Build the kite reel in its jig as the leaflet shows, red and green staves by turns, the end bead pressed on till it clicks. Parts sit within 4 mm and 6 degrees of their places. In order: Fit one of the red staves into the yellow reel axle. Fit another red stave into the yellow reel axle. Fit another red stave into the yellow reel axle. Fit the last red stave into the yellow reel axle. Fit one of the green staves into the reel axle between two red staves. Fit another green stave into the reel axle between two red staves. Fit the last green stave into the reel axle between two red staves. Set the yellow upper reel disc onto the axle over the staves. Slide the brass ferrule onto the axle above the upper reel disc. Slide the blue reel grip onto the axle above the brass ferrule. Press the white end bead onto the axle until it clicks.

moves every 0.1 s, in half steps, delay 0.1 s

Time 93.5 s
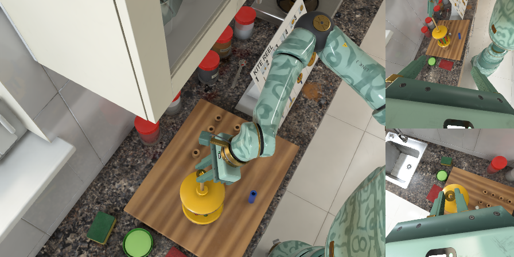C563 R498729341441580496495501600024e567671404 L511705244503566575583540461110e564699166

R503512500500500497500
R503514500
R501514499
R501520499
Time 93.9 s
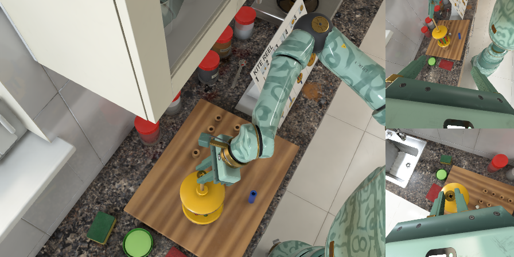C563 R498732341442581496495501600024e566672404 L511705244503566575583540461110e564699166

R501526499
R503538500
R501550501
R501556499
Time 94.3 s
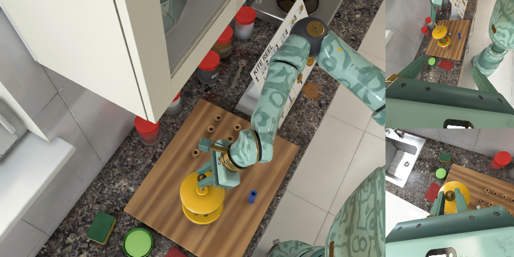C563 R498739341442581496495501600024e565675404 L511705244503566575583540461110e564699166

R501556499
R503556500
R503554500
R503540500
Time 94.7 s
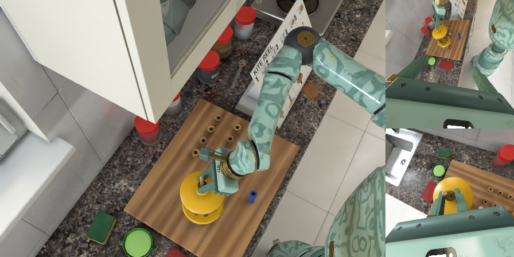C563 R498751341442581496495501600024e563683403 L511705244503566575583540461110e564699166

R501524499
R501510499
hold
hold
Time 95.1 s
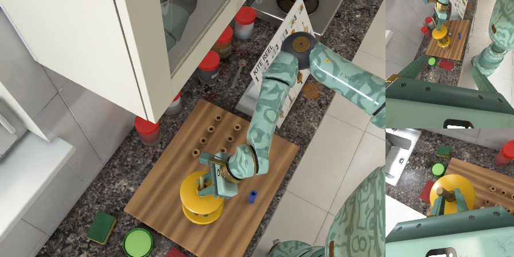C563 R498756341442581496495501600024e562687403 L511705244503566575583540461110e564699166

R503500500500500500514
hold
hold
hold
hold
